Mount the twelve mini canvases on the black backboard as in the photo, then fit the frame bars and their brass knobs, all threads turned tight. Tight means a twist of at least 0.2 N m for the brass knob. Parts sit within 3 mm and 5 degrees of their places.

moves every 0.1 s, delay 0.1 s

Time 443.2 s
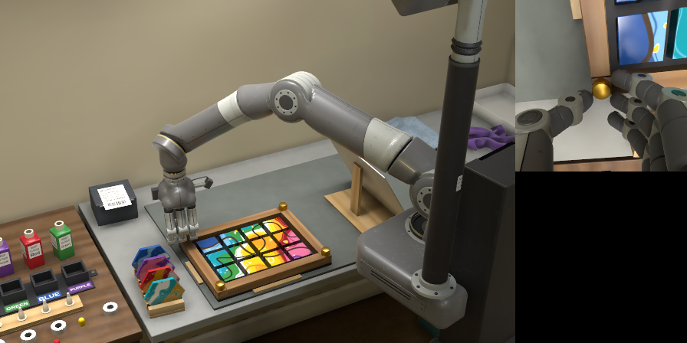C532 R445822697500600500530500404019t500478676i530520678m500521678r470520678e522703661

Rt500506500i500494500m500494500r500494500
R500500500500501500500t500500499i500494500m500499500r500494500
Ri500494500r500494500
R500500500500501500500t500499499i500499499r500494499
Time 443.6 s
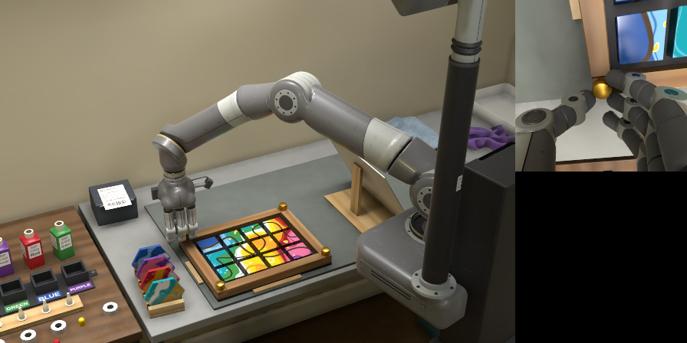C532 R445822697500600500528500404014t500480676i530514679m500518679r470513679e522703661

Rt500502499i500498499m500498499r500499499
R500500501500501500500t500511497i500494498m500493498r500496498e498500497
R500500500500502501500t500518493i500490496m500490496r500493497
R500500500t500518493i500490496m500489496r500493497
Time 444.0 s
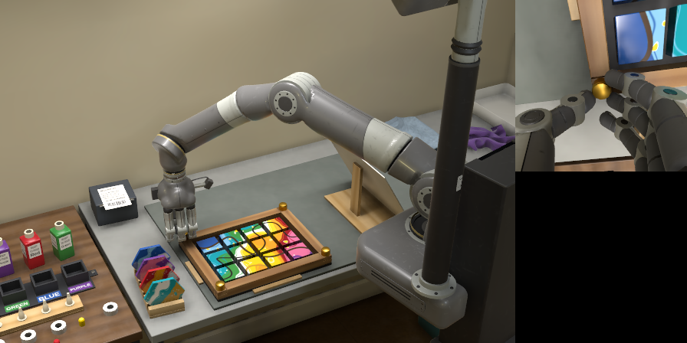C532 R445822697500600500526500404012t500482675i530512679m500517678r470509677e522703660

R500500500500501500500i500490496
R500500500500502499500i500489496
R500501500500505500500t500516493m500488496r500498499
R500501500500507500500t500515494m500489496r500499500
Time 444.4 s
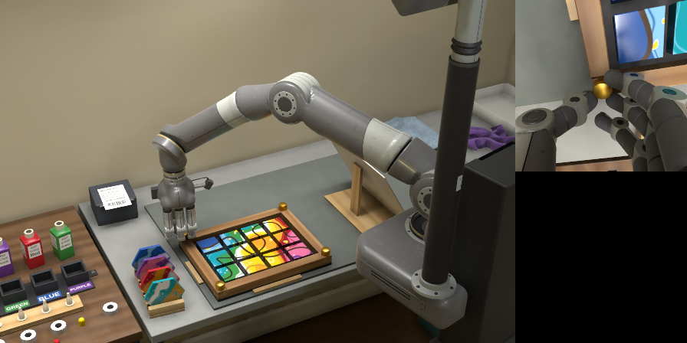C532 R445822698500600500523500403009t500484675i530512678m500516678r470503675e521703660

R500501500500506500500t500516493m500488496
R500502500500505500500t500517492i500488495r500499499
R501502500499504500500t500519491i500487495m500486495r500498499
R501502500499504500500t500521490i500486494m500485494r500497498
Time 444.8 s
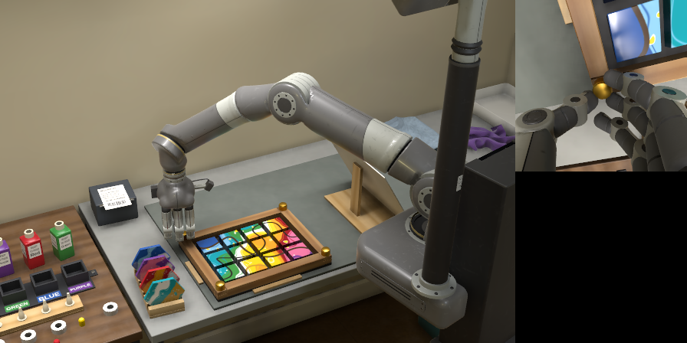C532 R445822698500600500515500401009t500484675i530512678m500516678r470502674e521703659

R500503500500505500500
R500503500500505500500
R501503500500505500500r500499500
R501503500500505500500
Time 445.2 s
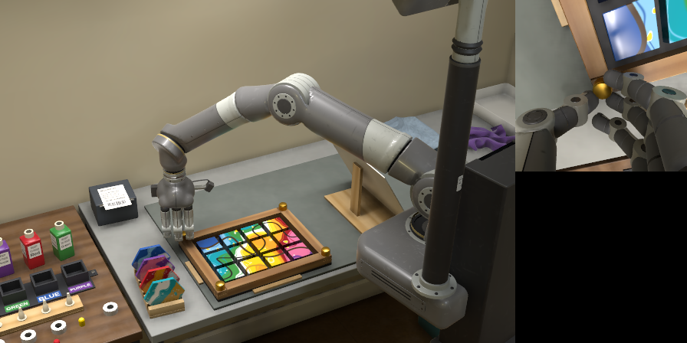C532 R445822698500600500508500400008t500485675i530511678m500516678r470499673e521703659

R501504500500505500500
R500504500499505500500
R500504500499505500500
R501505500500506500500
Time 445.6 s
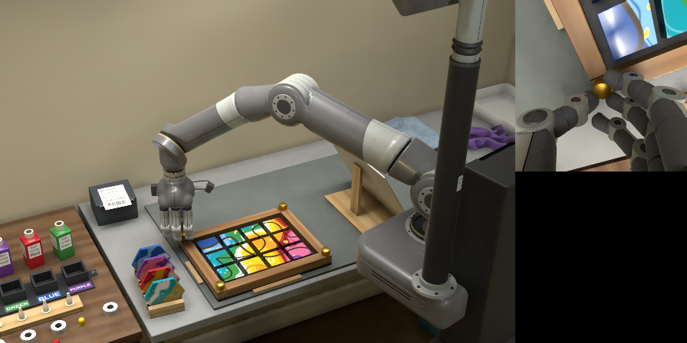C532 R445822698500600500501500400008t500485674i530511678m500516678r470499673e521703659

R501505500500509500500
R501505500500512500500
R501505500500508500500
hold
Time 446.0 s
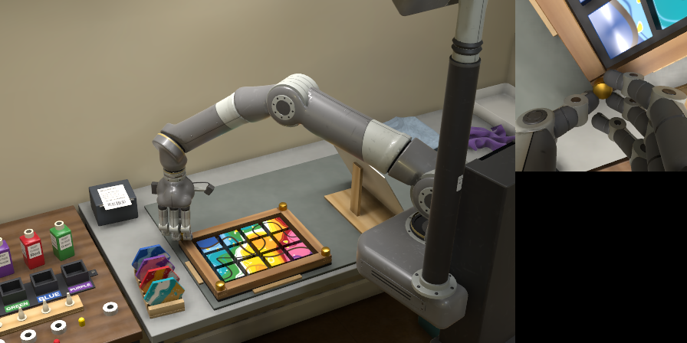C532 R445822699500600501488500401008t500485674i530511678m500516678r470499673e520703658

R501505499499501500500
hold
R501505499500502500500
R501505500500510500500
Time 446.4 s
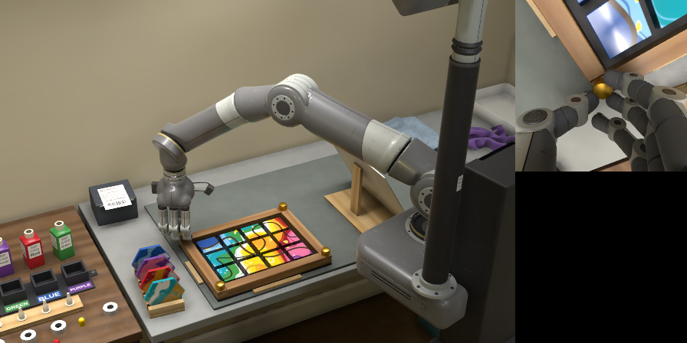C532 R445822699500600500487500401008t500485674i530511678m500516678r470499673e520704659

R501505501499518500500
R502505501499525500500
R502505502500530500500t500519491m500484493
R502505502500532500500
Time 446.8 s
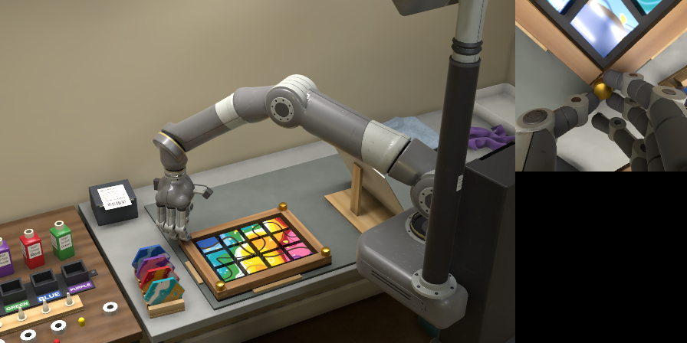C532 R445822700500600500458500409007t500486674i530511678m500516678r470499673e520704658

R502505501500531500500
R502505501500527500500t500517492m500483493
R501505500499521501500
R500505499499512501500
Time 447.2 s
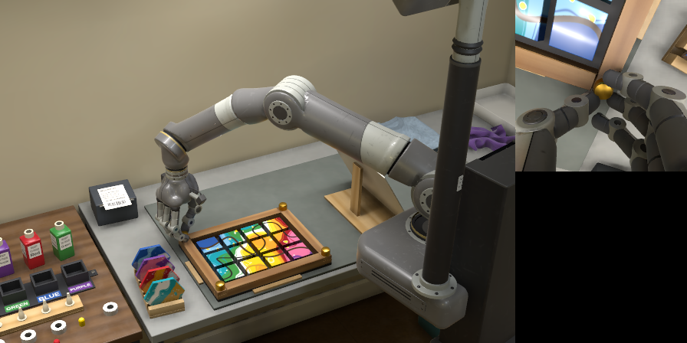C532 R446822701500600500425500434007t500486673i530510678m500517678r470499673e518703655

R500505499500505500500
hold
hold
R499504499t500508497i500493497m500490497
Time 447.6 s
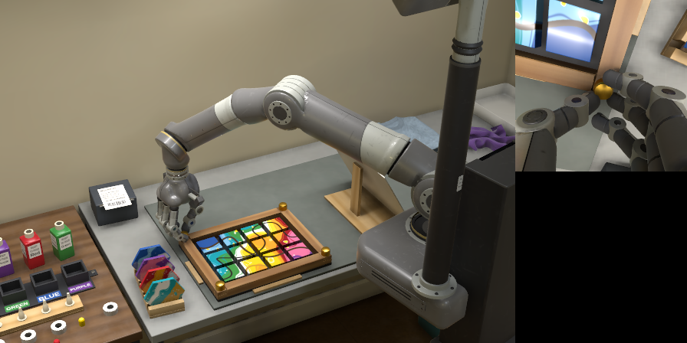C532 R447822701500600501421500438007t500487673i530511678m500517678r470499673e518703655

R499502499t500500499i500499500m500499500
R499501499t500499500i500502500m500501500r500502500
R499500499t500498500i500503500m500502499r500503500
R499499499t500497500i500504499m500503499r500505500
R500498499t500491500i500511499m500508499r500515502
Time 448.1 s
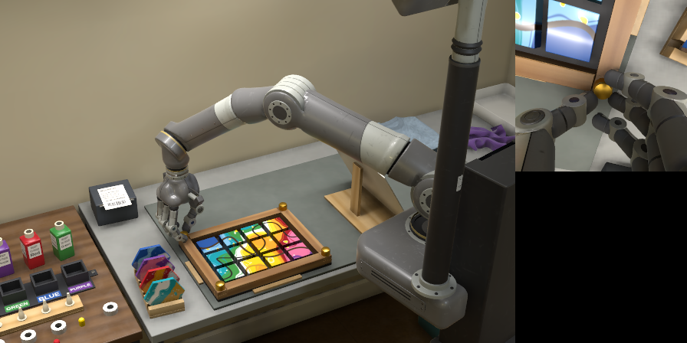C532 R447822701500600501421500439012t500484674i530513678m500519679r470500673e518703655

Rt500486501i500514499m500508500r500520504
R500498500t500486502i500511500m500504500r500519504
R500494501t500494502i500505501r500513503
R501488501t500500501r500507502
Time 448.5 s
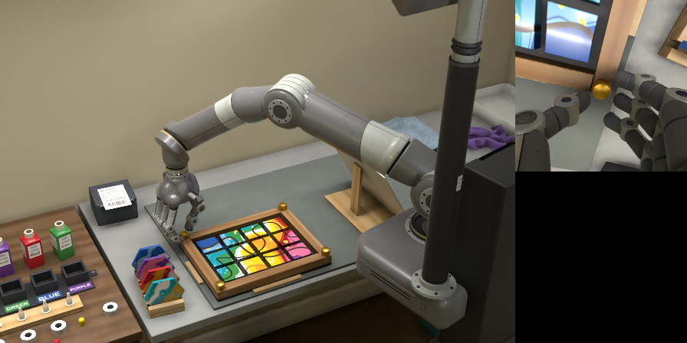C532 R446821700500600500421500439031t500472675i530525677m500526678r470518676e518702655

R506481503r500504501
R513476507
R528480514500501500500e514474503
R541488520499502500500e519473507
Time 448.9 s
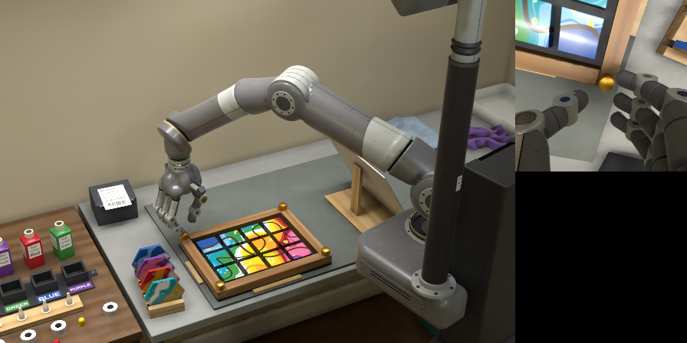C532 R449814702500600500420500439031t500472676i530526678m500526678r470525678e521695655

R550494525499503500500
R555497527500503500500
R557498528500504499500
R556499528500504499500
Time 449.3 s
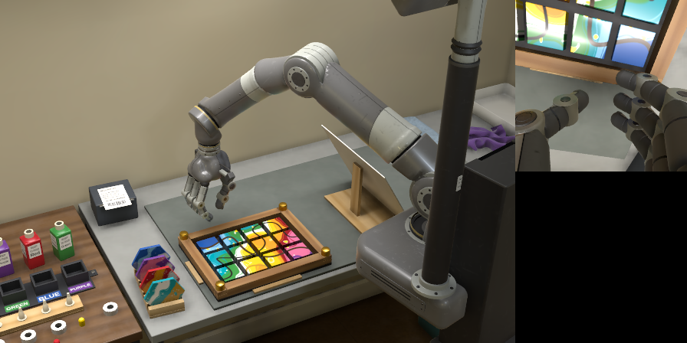C532 R470810712499600500418499442030t500472676i530526678m500526678r470525678e531683659

R556500528500504499500
R556501527499504499500
R553501526499503500500
R550502524500503500500e520493512
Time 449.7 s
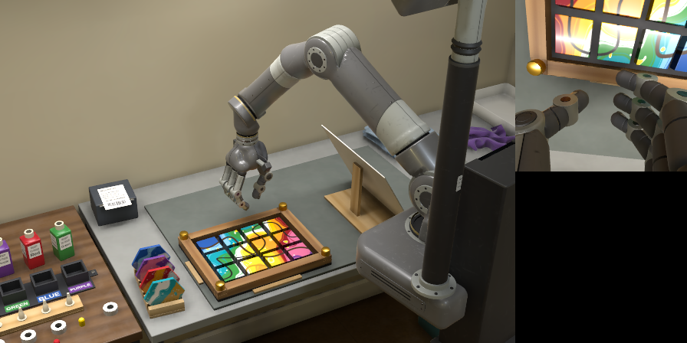C532 R496810725500600500415500448030t500472676i530526678m500526678r470525678e543677666

R542504520
R531508515
R518513510
R508515504
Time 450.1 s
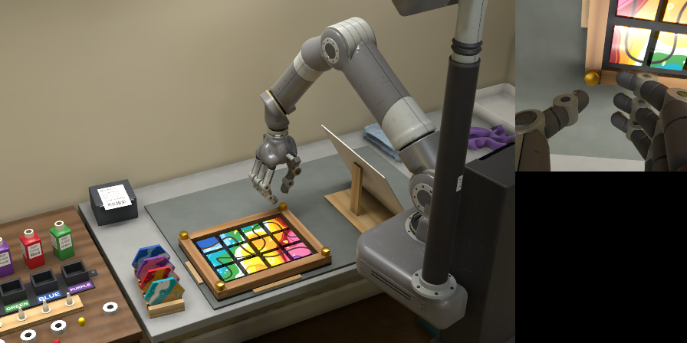C532 R514812733499600500413499450030t500472676i530526678m500526678r470525678e552675672

R502509500
R500502500
R500500500
hold
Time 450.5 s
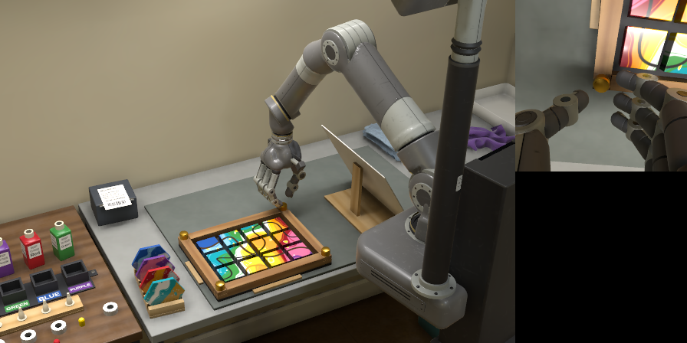C532 R517816735500600500413500450030t500472676i530526678m500526678r470525678e552677674

R500501500
R499504500
R499507501
R499510501
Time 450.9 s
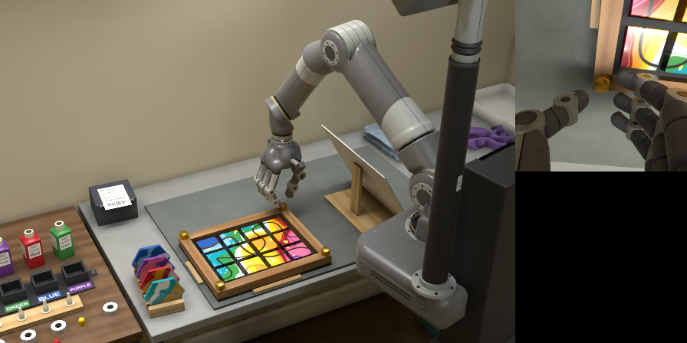C532 R516817735500600500413500450030t500472676i530526678m500526678r470525678e551678674

R499510501
R500508501
R500505500
hold
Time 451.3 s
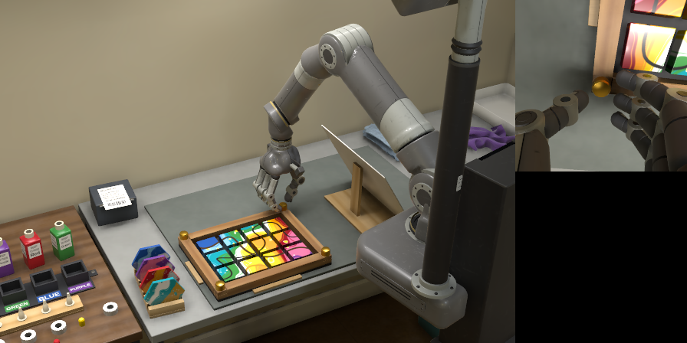C532 R516821735500600500413500450030t500472676i530526678m500526678r470525678e550681676

R500500500
hold
hold
R500501500500501499500t500504500i500494500m500495500r500496500
hold
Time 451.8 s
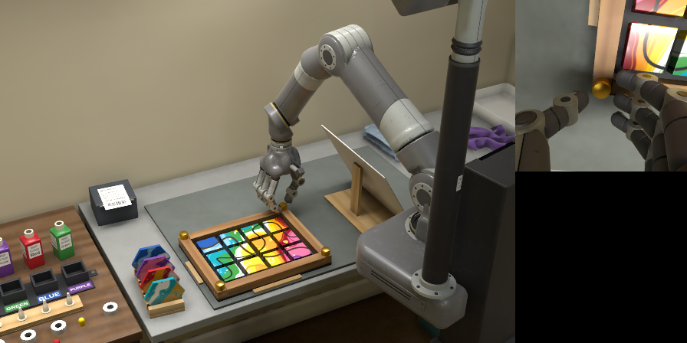C532 R516822735500600500413500450030t500472676i530526678m500526678r470525678e550681676

R500501499t500504500i500494500m500495500r500496500
Rt500504500i500494499m500495500r500495500
Rt500504500i500494500m500495500
Rt500504500i500495500m500495500r500495500
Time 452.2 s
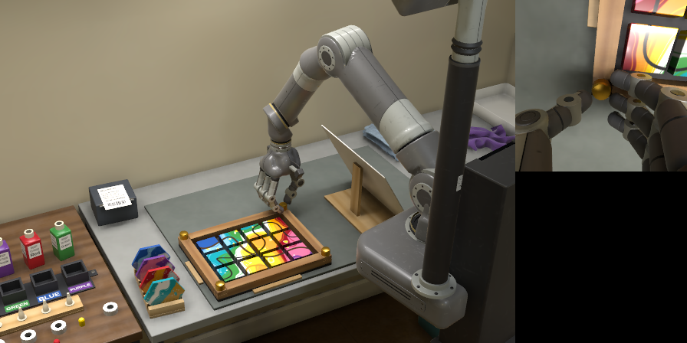C532 R516822735501600500413500451019t500477675i530519678m500520678r470520678e550681676

R500500500500501500500t500504500i500495500m500495500r500495500
Rt500499500i500495500m500499500r500495500
R501500500500501500500i500495500r500495500
Ri500495500m500500499r500495500
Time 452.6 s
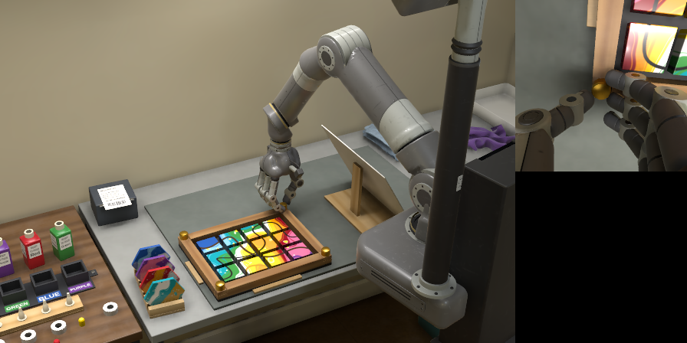C532 R516822735501600500412500452015t500479676i530513678m500517679r470515678e549681676

R501501501501502500500i500494499r500495500
R501501501501504500500i500499499r500495500
R501500501500506500500i500499499r500500499
R501501501500508500500t500509497i500495498m500495498r500497498
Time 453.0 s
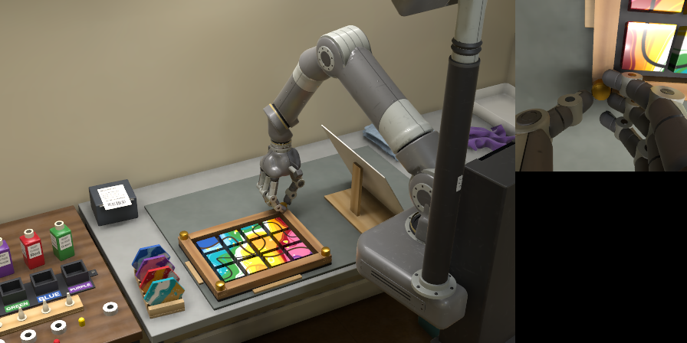C532 R516822735501600501411501455017t500478676i530510678m500518678r470510678e549681675

R501502501500510500500t500518493i500489496m500490496r500493496
R501502501500512500500t500523489i500486494m500486495r500490495
R502502501500513500500t500521491
R501503500500514500500m500486495r500495498
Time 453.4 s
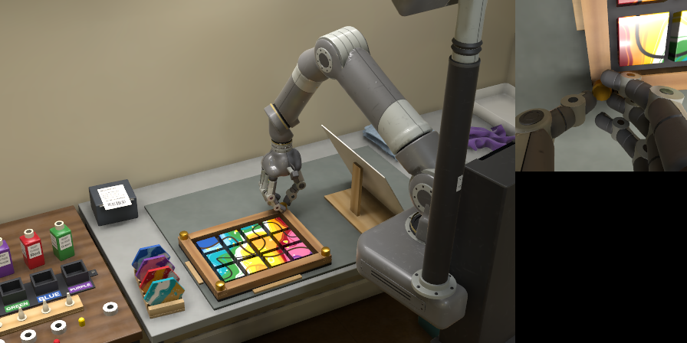C532 R517823735501600500404501472011t500483674i530508677m500517677r470502674e548682675

R501503500500514500500t500518492r500498500
R501503500500513500500m500485495
R500503500500508500500
hold
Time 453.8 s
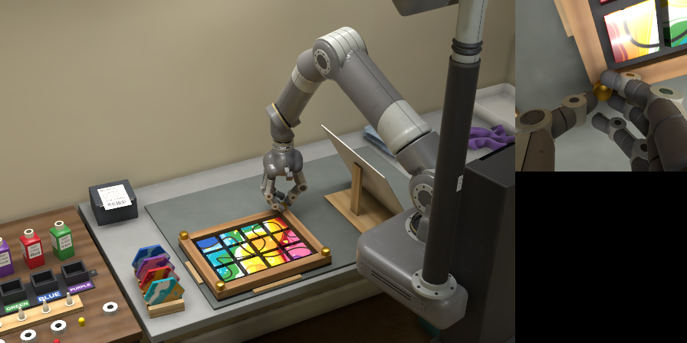C532 R518823735500600500400500490010t500484673i530507677m500518678r470499673e547682674

hold
R500503500500506500500
R501503500500515500500
R502503500500522500500
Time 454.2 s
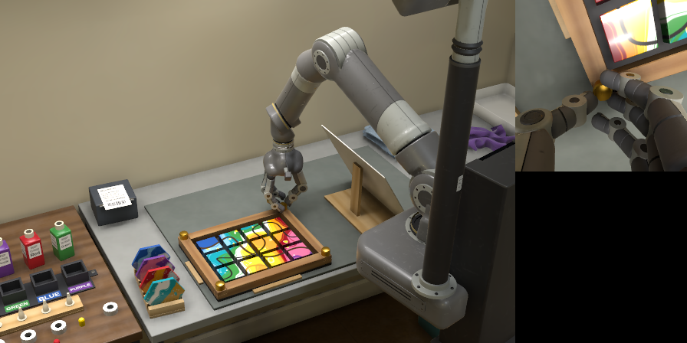C532 R518823735500600500400500494010t500484673i530507677m500518678r470499673e546682674

R502503499500528500500
R502504500500531500500t500515494m500483494e487504491
R502504499500532500500t500515494i500493497m500481493
R502504499500529500500
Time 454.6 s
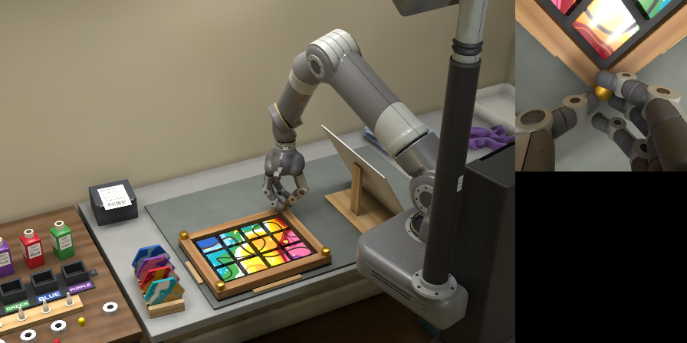C532 R519822735500600500408500538010t500486673i530501674m500519678r470499673e543682671

R502505499500524500500i500500501m500481492
R501505499501516500500
Ri500503502m500480491
R499505501500502500500
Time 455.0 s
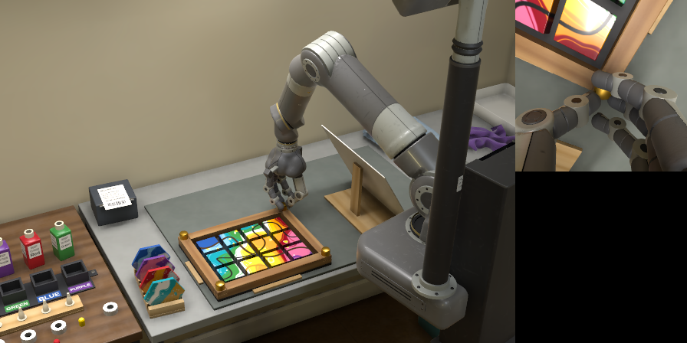C532 R520822734500600501423500564008t500487672i530497673m500518678r470499673e540682668

hold
Ri500505503m500479491
R499504501t500506497i500502501m500489496
R499503500t500499500i500500499m500499500
R499502500t500498500i500502500m500501500r500502500
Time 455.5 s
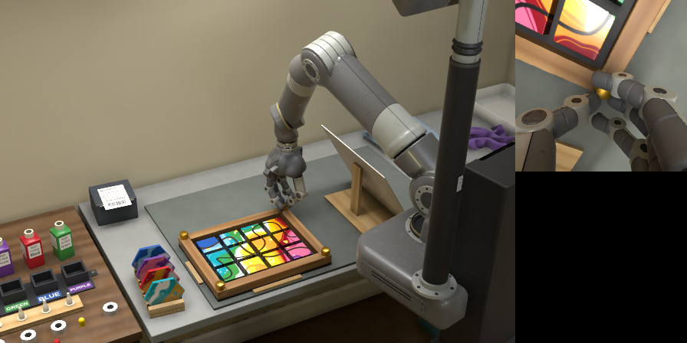C532 R520822734500600500424500565008t500487672i530497673m500519678r470499673e540682668

R499501500t500497500i500504500m500502500r500503500
R499500500t500497500i500506501m500504499r500505500
R499499500t500490501i500517503m500508499r500515502
R499498500t500477503i500528505m500516500r500527504
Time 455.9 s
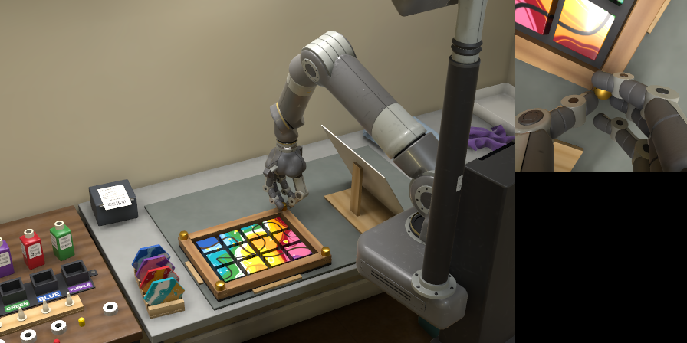C532 R520822734500600500424500565015t500484672i530499671m500522678r470502673e540682668

Rt500467503i500549505m500521500r500534504
R500497501t500478502i500538503m500514500r500526503
R500492500t500490501i500519502m500506500r500516502
R500484499i500502501r500507501
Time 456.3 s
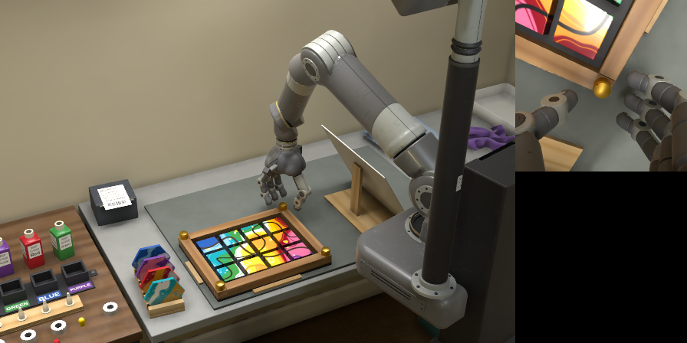C532 R520820735500600500424500565061t500457675i530542677m500541678r470535677e540682667

R501475499
R502466497r500502500
R503457493
R507454485
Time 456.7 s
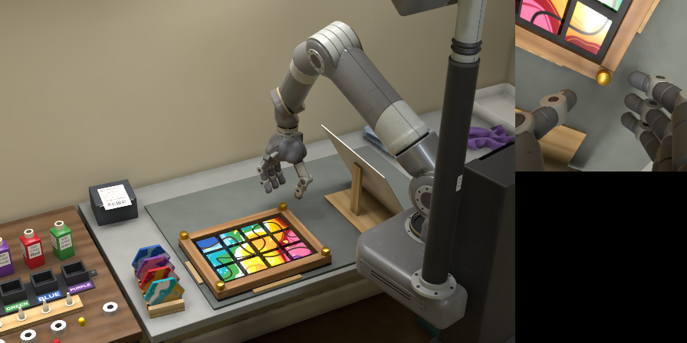C532 R520808733500600501424499565060t500457676i530541678m500540678r470540678e542675663

R512458475
R514467470e514470470
R515479469
R512486475
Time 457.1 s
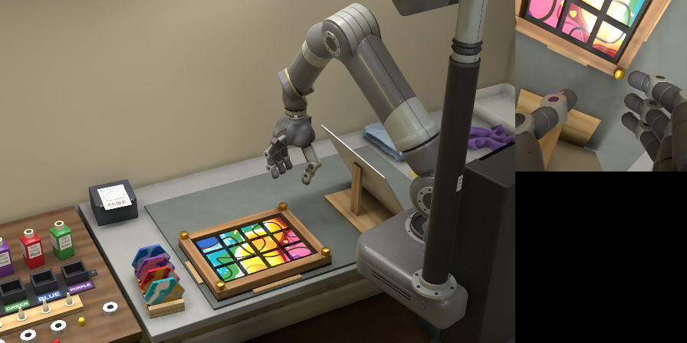C532 R526791722499600501424499565060t500457676i530541678m500540678r470540678e549660651

R508487485
R504489493
hold
hold
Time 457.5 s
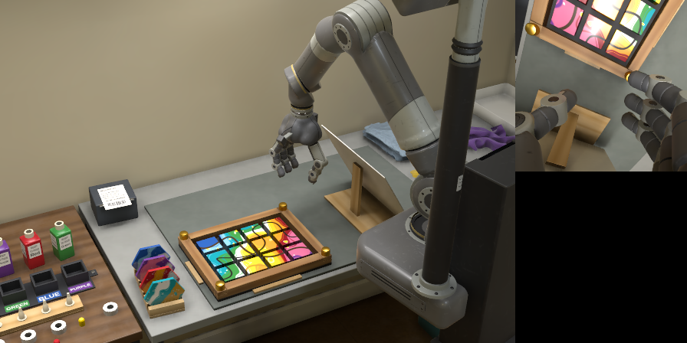C532 R529786716500600501424499565060t500457676i530541678m500540678r470540678e554654644

R500501500
hold
hold
hold
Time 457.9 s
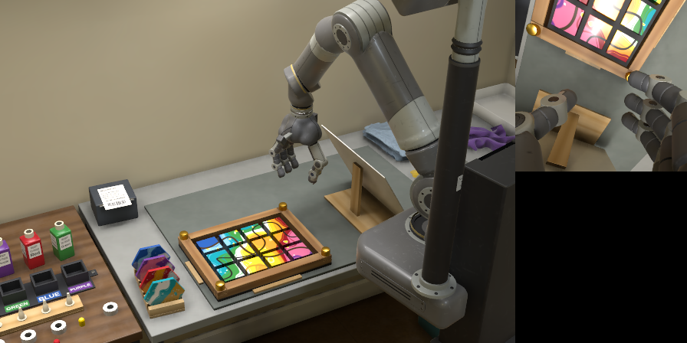C532 R529786716500600500424500565060t500457676i530541678m500540678r470540678e554654644

hold
hold
hold
hold
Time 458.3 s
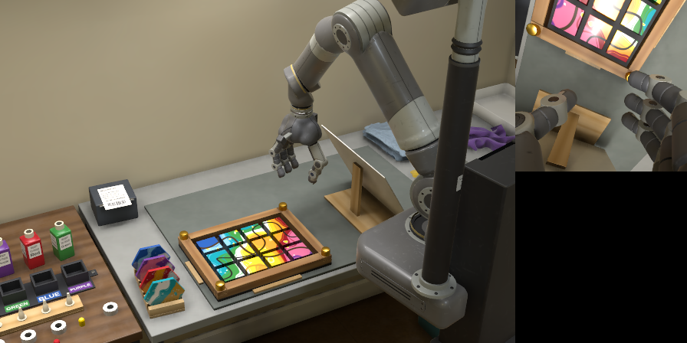C532 R529786716500600500424500565060t500457676i530541678m500540678r470540678e554654644

hold
hold
hold
hold
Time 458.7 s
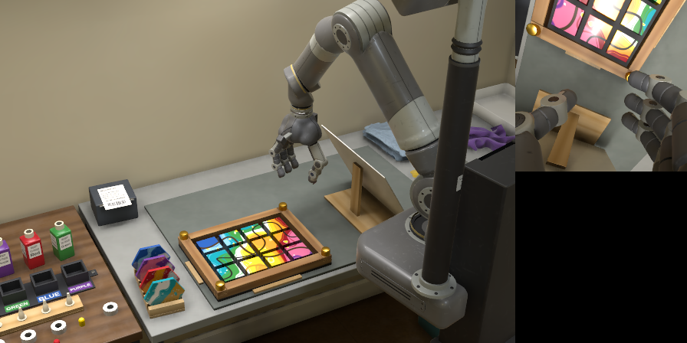C532 R529786716500600500424500565060t500457676i530541678m500540678r470540678e554654644

done
